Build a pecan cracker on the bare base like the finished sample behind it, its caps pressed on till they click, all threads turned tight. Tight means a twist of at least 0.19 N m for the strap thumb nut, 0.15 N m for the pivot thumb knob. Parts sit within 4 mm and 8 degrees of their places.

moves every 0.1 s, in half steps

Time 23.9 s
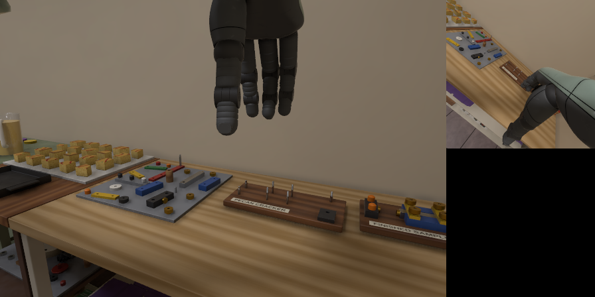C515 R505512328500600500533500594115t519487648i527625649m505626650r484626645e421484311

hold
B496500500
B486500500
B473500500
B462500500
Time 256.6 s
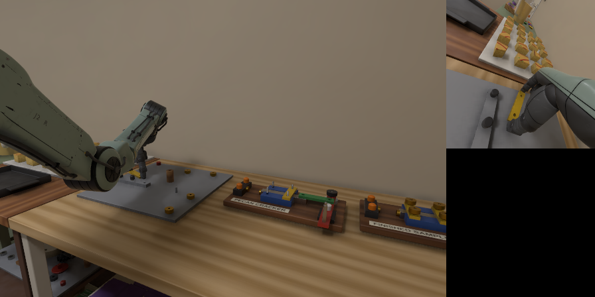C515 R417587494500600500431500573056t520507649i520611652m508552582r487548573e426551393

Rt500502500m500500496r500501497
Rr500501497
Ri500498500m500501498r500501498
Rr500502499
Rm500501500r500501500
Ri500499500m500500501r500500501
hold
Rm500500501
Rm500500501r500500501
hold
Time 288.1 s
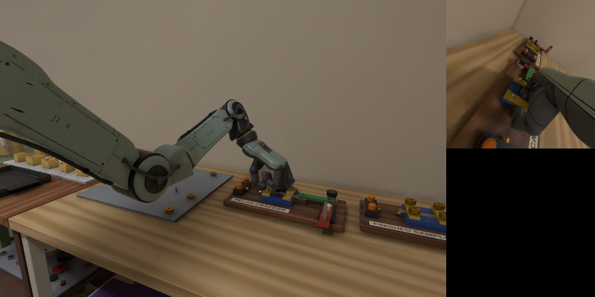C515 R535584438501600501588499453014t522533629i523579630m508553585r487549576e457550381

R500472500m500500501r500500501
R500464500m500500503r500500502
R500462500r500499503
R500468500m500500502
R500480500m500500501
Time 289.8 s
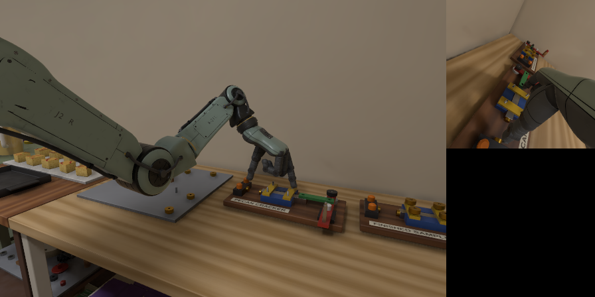C515 R535574438501600501588499453081t521488648i520625648m508552589r487548579e458548383

hold
hold
hold
R494496503500498500500t500501501i500498501
R488490510500494500500t500505501i500494501
R470486527500484500500t500508501i500491501
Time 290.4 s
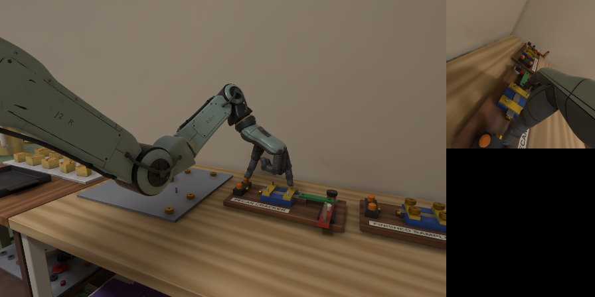C515 R533573440501600501590499457076t520490648i520618650m508552589r487548579e458548383

R451486541500474500500t500510501i500491500
R435492555500466500500t500509501i500491500
R424496564500460500500i500491500
R422498566500458500500t500504499i500490500
R423500568501458501500t499503498i500489500
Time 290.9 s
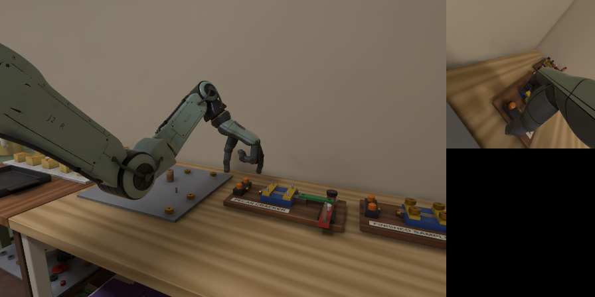C515 R514571457501600501600499491056t520502650i520602650m508552589r487548579e448551386

R422502566500458503500t500507499i500489500
R420500568500458500500t500509500i500490500
R422500569500458500500t500510500i500490500
R422500569501458501500t500511500i500494500
R423498568501458501500t500510500i500494500
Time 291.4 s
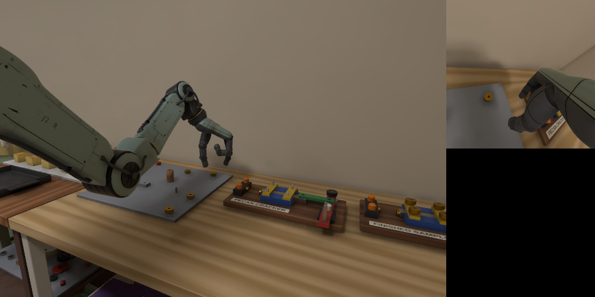C515 R493571476500600501595500531035t520517649i520587650m508552589r487548579e439552389

R422500566501458501500t500510500
R422500566501458501500t500510500
R423500568500458500500t500502499i500495499
R426504565500460500500t500506498i501490498m500500498r500501498
R433510558501464501500t500502500i500501500m500500501r500500501
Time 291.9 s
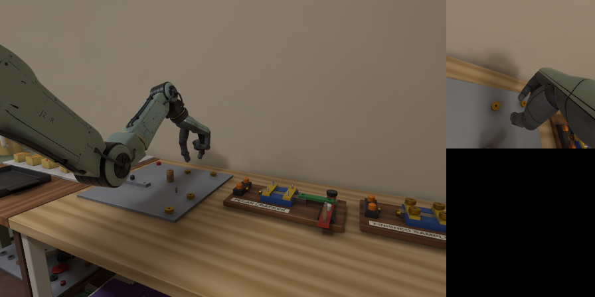C515 R473572493500600500578500563021t520526648i520580649m508552589r487548579e432549394

R449520543501472501500t500502500i499500500m500500501r500500501
R468530528501482501500t500507499i500495499m500500498r500500498
R488536513501492501500t500501500i500502500m499500500r500500501
R497536503m500500501r500500501
R500528500m500500502
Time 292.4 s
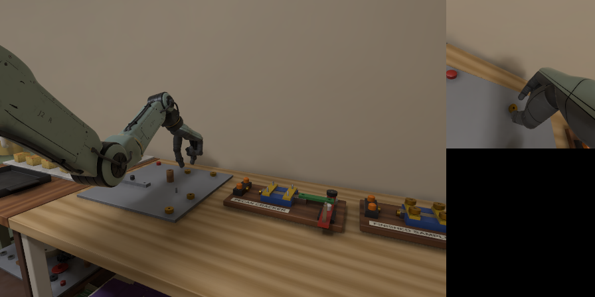C515 R465580500500600500567500574019t520530648i520582650m508552589r487548580e430549395

R501518499
hold
hold
R500500500
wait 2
R500506500
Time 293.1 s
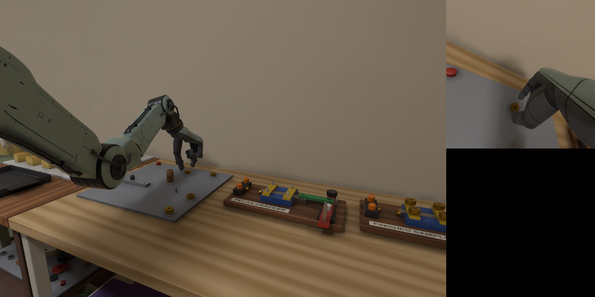C515 R465582500500600500568500574020t520529648i520583650m508552590r487548580e430550394

R500512500
R501516499
R501516499
R500514500
R500510500
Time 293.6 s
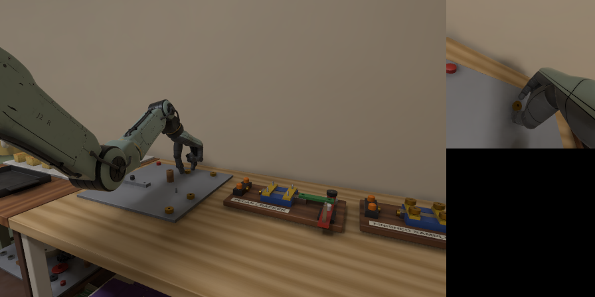C515 R465586500500600500568500574020t520529648i520583650m508552590r487548580e430551393

hold
R500502500
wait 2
Rt500501500
Rt500504500i500497500
hold
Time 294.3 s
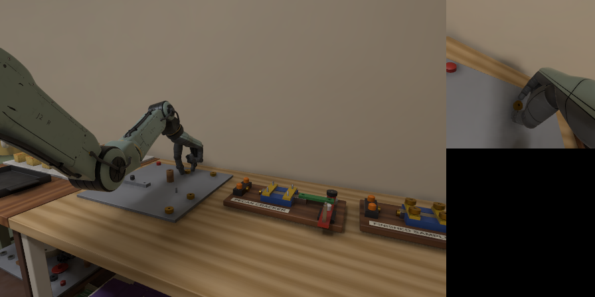C515 R465587500500600500568500574017t520531648i520582650m508552590r487548580e430551393

Rt500504500i500497500
Rt500503500i500497500
Rt500503500i500496500
Rt499503500
Rt499503500i500496500
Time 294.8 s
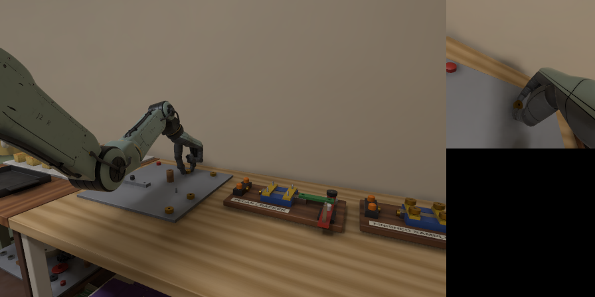C515 R465587500500600500568500574010t519536648i521577650m508552590r487548580e430551393

Rt500503500i501496500
Rt501500500i500499500
Rt501505499i501495499m500500498r500500499
Rt501511497i501490497m500499496r500500496
Rt501515496i502487496
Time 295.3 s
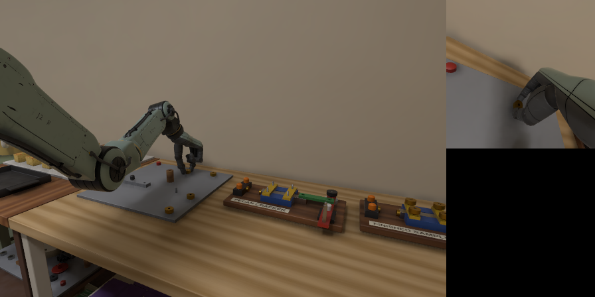C515 R465587500500600500568500574007t519537648i521575650m508552587r487548577e430551393

Rm500500496r500500496
Rt502515496i502486496m500500496r500500497
Rm500500496r500500497
Rm500500496r500501497
R500498500m500500496r500501497
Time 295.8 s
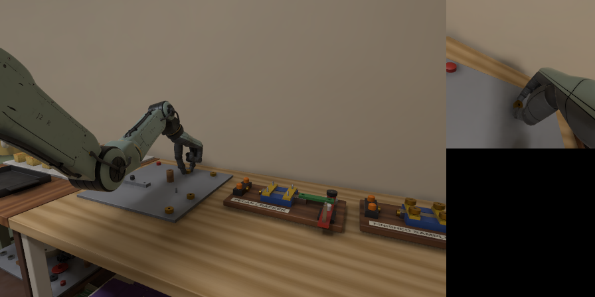C515 R465587500500600500568500574007t519538648i521575650m508552581r487549572e430551393

R503488497
R508474494m500501497r500501497
R523458484
R541444470
R559442457m500501498r500502498
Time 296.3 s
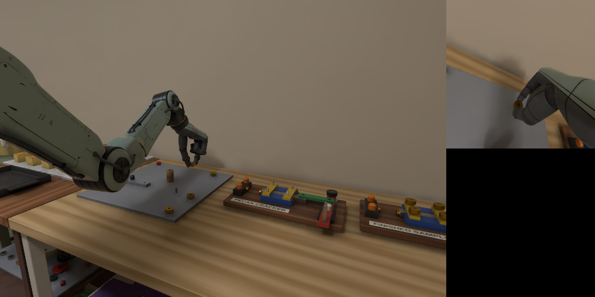C515 R472576495500600501568500574007t519538648i521575650m508553577r487550568e432551392

R572450449
R580464443
R583480440
R584492439
R586496438
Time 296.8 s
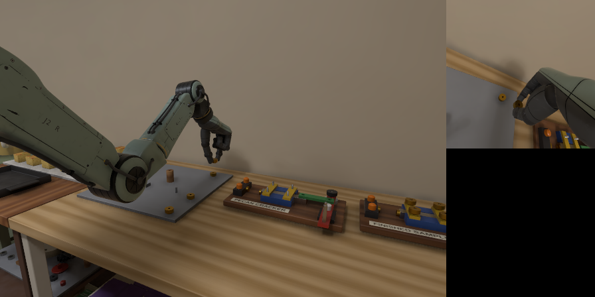C515 R492570480500600501568500574007t519538648i521575650m508554575r487552567e443553386

R587500436
R586500438
R586500438499500499500
R586500438
R586500438
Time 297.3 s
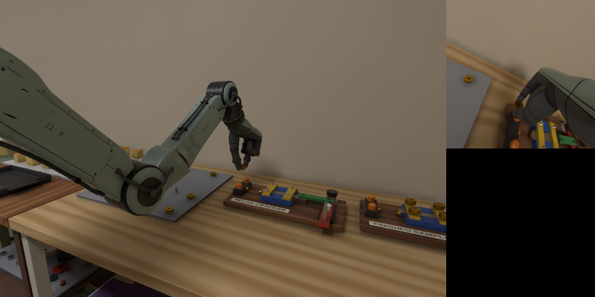C515 R518570461500600500567500574007t519538648i521575650m508554575r487552567e455555377

R584498439
R581498442
R576500445
R558502458
R537502475
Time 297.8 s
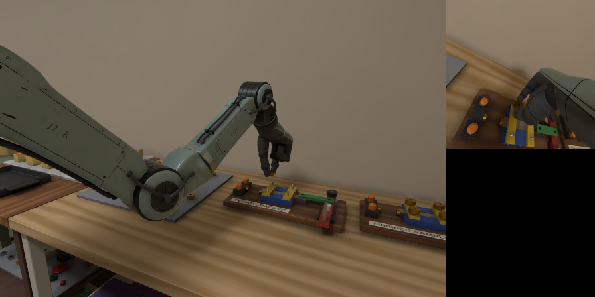C515 R538570446500600500567500574007t519538648i521575650m508554575r487552567e465554370

R517506488
R504510496
R500510500
R500506500
R500504500
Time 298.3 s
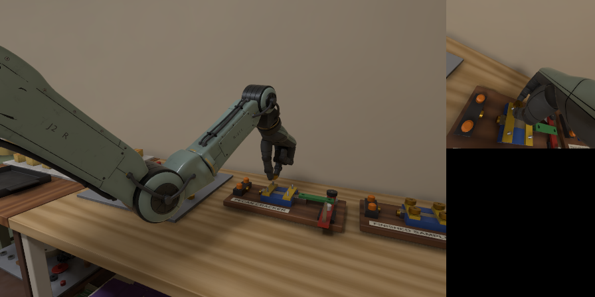C515 R539572446500600500567500574007t519538648i521575650m508554575r487552567e466554369

hold
hold
hold
R499504499
R499510499
R500514500
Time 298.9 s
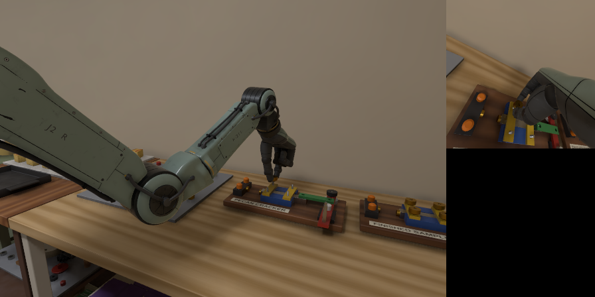C515 R539574445500600500568500574007t519538648i521575650m508554575r487552567e465555368

R500514500
R500512500
R500508500
R499504499
R500502500
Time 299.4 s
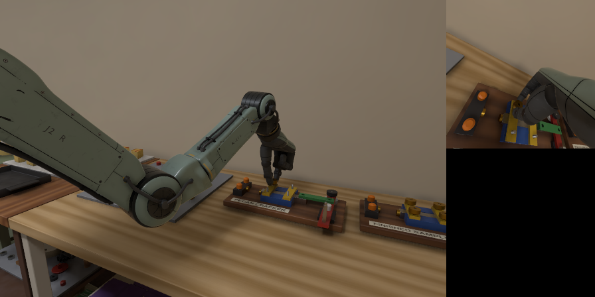C515 R539576445500600500568500574008t519538648i521574650m508554575r487552567e464556368

hold
R500500500
Rt502511497i501490497
Rt501504499i501497499
Rt500499500i500501500
hold
Rt500499500
Ri500501500
Rt500497500i499503500
Rt500496500i499504500
Rt500497500i499502500m500500501r500500501
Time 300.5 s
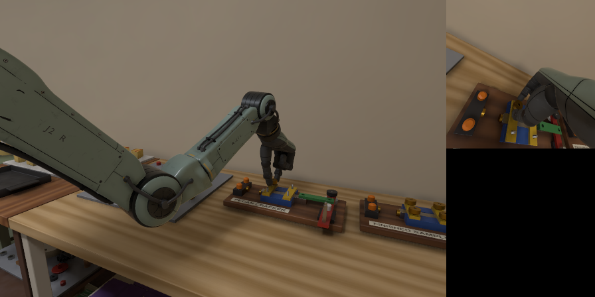C515 R539576445500600500568500574014t519533649i520579650m508554575r487552567e464555368

Ri500501500m500499506r500498505
Rm500498509r500498506
Rm500499509r500499506
Rr500499506
Rm499501504r500499506
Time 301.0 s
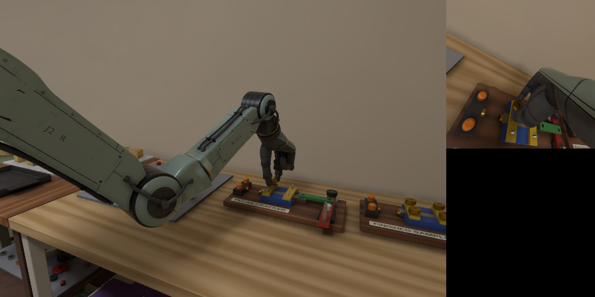C515 R539576445500600500568500574015t519532649i520580650m508552586r487550575e464555368

Rr500499504
R497500503m500500503r500499502
R481502518m500500502
R468504528
R483502495
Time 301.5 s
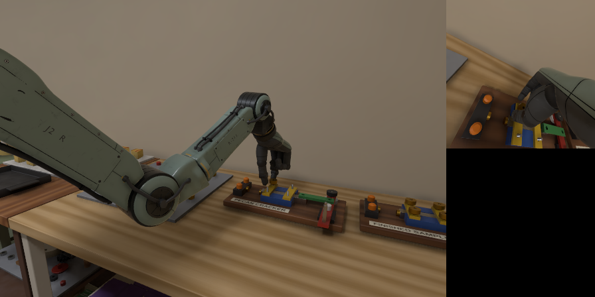C515 R535577449500600500568500574015t519532649i520580650m508552589r487548579e462556369

R510500454
R544498453
R560500477
R535500519i500495499
R495500553i500499500
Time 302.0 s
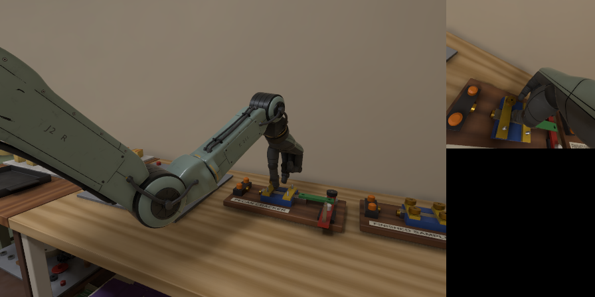C515 R543577442500600500568500574016t519532649i520581650m508552589r487548579e467554367

R456500547
R437498523t505503500
R463500484t508508500
R504500449t502503500
R544500450
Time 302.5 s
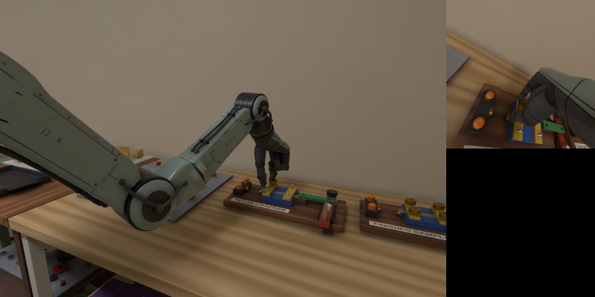C515 R535576445501600500567499574016t520533649i521583651m508553589r487548579e462558366

R563502477t499499500
R535502519i499495499
R493498554i500499500
R455498548
R437498523
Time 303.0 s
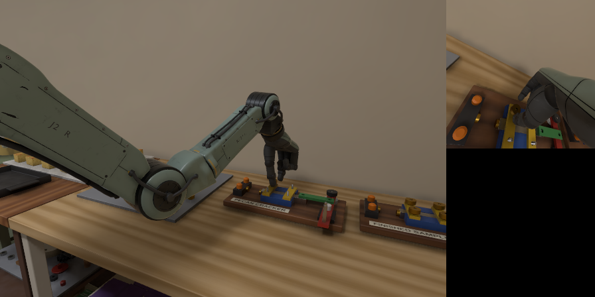C515 R540577448500600499567501574022t514525649i521581650m508552589r487548579e465554370

R463500482t507508499
R504500449
R544500453t500501500
R561502478i499497499
R535502519i499495498
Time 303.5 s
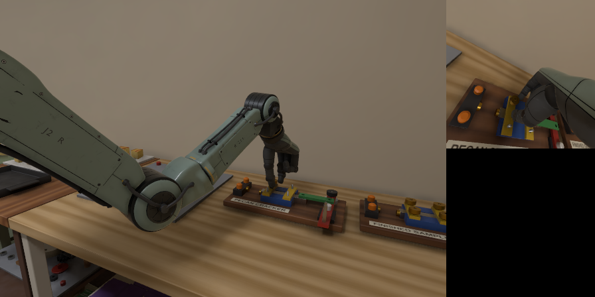C515 R542577442500600500567500574016t520532649i521581650m508553589r487548579e466556366

R495498553i500499499
R456498547
R437498523
R461500483t508508499
R504502449t503503500
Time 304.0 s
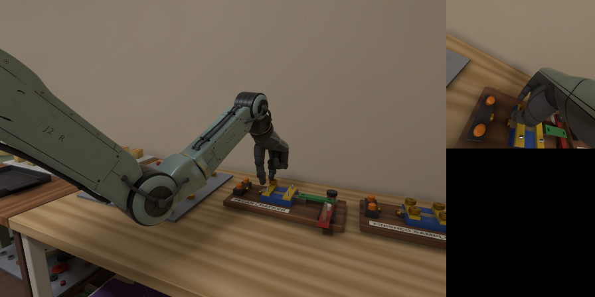C515 R535576449500600500567500574016t519531649i521580649m508553589r487548579e462557368

R545502452t500501500
R563502477t499499500i499497500
R535500519
R495498553
R455500548
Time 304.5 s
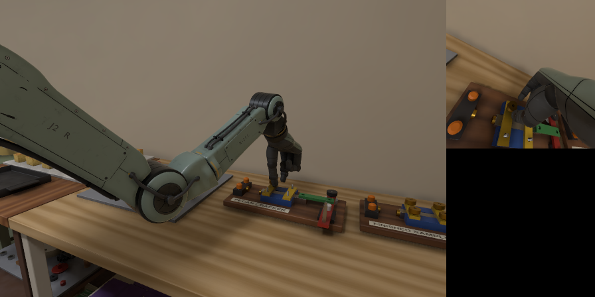C515 R543577447500600499568501574019t515529649i520580650m508552589r487548579e467553369

R437498523t504503500
R461500483t508508500
R504500449t503503500
R542502452t500501500
R561502475
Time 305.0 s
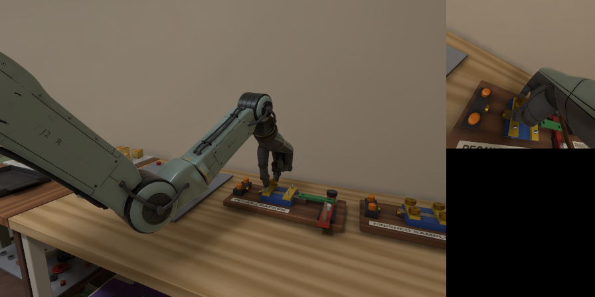C515 R539577443501600500567500574017t520532649i520584651m508553589r487548579e464557366

R535500519i500495499
R495498553i500499500
R455500548
R437500523
R461500483t508507499
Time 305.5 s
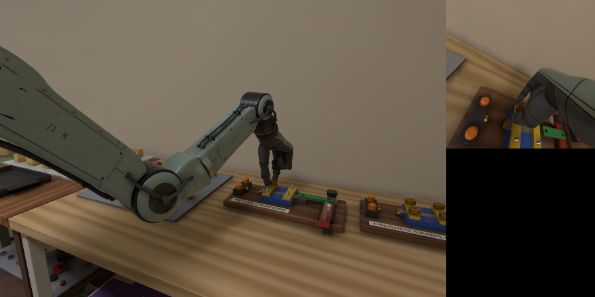C515 R538577449500600500567500574020t516528649i520580650m508552589r487548579e463555369

R504500449
R544500453t500501500
R563502477t499499500
R535502519i500495499
R495498553i500499499
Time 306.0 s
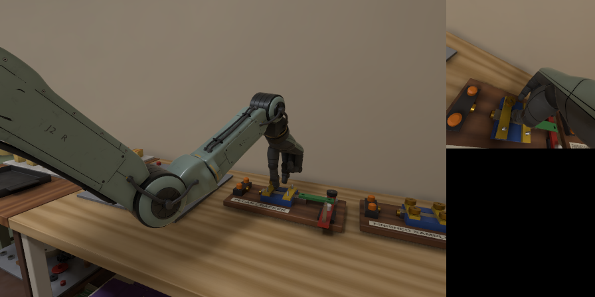C515 R544577444500600500567500574016t519532648i520580650m508552589r487548579e467554367

R456498547
R437498523
R461500483t508508500i500500501
R504502449t503504500
R542502452t501501500
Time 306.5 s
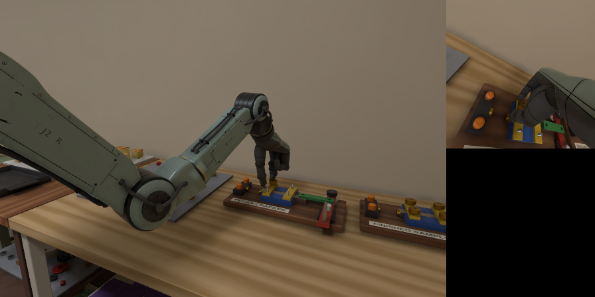C515 R536576445501600500567499574016t520532649i521583651m508553589r487548579e462558366

R560502477t499500500
R535500519t499499500i500495499
R496498551
R465500541i500500499
R450500516t504503500
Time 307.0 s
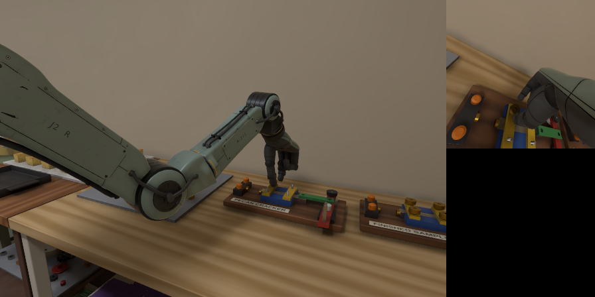C515 R541577448500600499567501574021t513526649i521580650m508553589r487548579e466553369

R465500503t507507500
R489500500
Rt500501500
hold
R498500496
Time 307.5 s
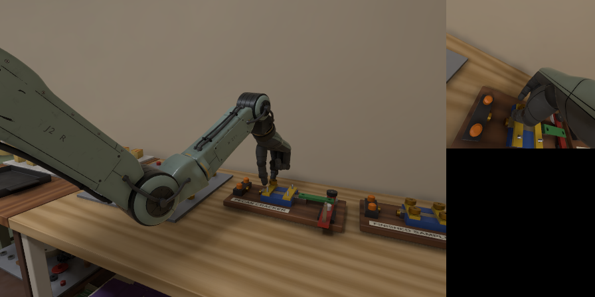C515 R536577449500600500568500574015t520533649i521580650m508553589r487548579e463556369

R498500476
R504500457
R534498463
R556500481
R535500519i499494500
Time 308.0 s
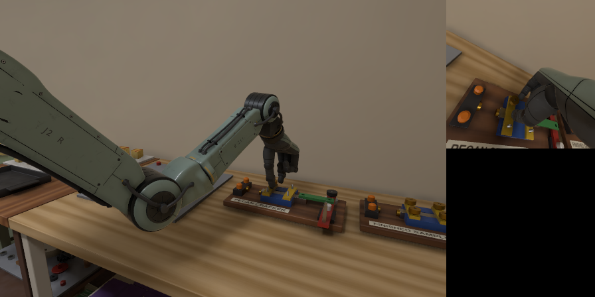C515 R542577442500600500567500574016t519532649i521582650m508552589r487548579e466556366

R496500551i499498501
R456500550
R437498523
R461500483t508507499i500500499
R504502449
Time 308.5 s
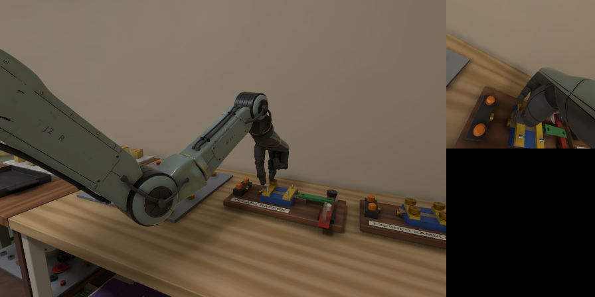C515 R535577448501600500567500574015t519532649i520580650m508552589r487548579e462557368

R544500453t501500500
R560500477
R535500519i500495499
R495500553t499500500i500499500
R455500548
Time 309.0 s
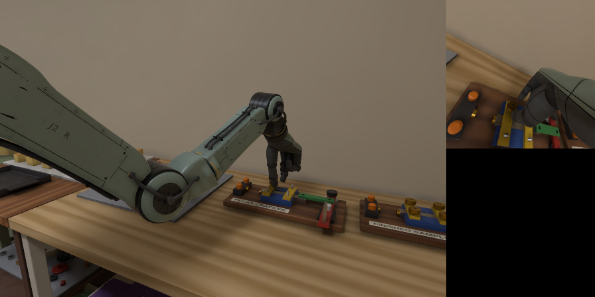C515 R543577445500600500567500574016t519531649i520580650m508552589r487548579e467553369

R437498523
R464500483t508508499
R504502449t503503500
R542502452t501501500
R560500477t499499500
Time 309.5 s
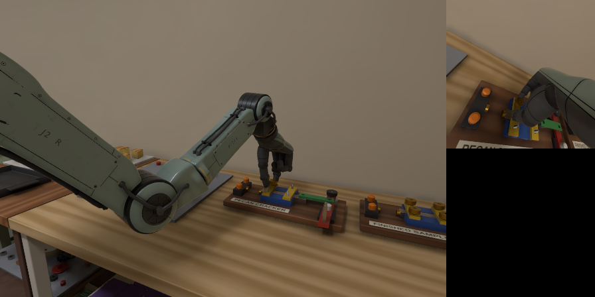C515 R539577443501600500567500574017t520533649i520584651m508553589r487548579e464557366

R535500519i500495499
R496498554
R455500548i500499500
R437500523t504504500
R463500482t507508500
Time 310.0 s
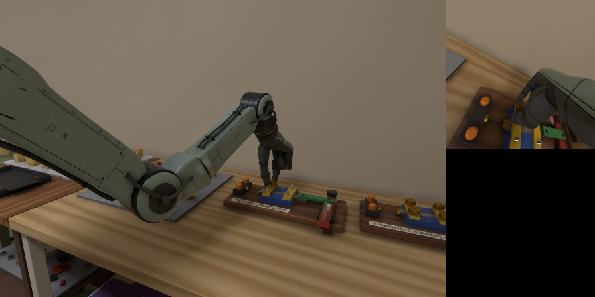C515 R536577449500600500567500574018t518530649i520580650m508552589r487548579e463555369

R504500449t502503500
R544500453
R560502477
R535502519
R495498553
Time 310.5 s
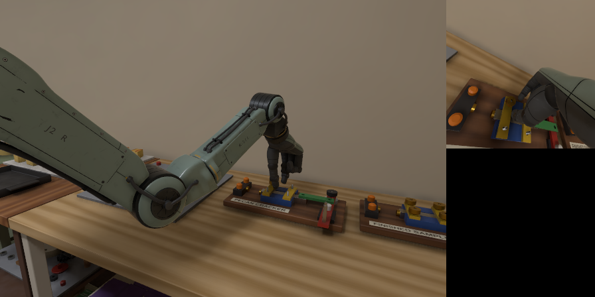C515 R543577442500600500568500574015t520533649i521581650m508552589r487548579e467554367

R456498547
R437498523
R463500484t507508499
R504502449t502503500
R544502450t499500500
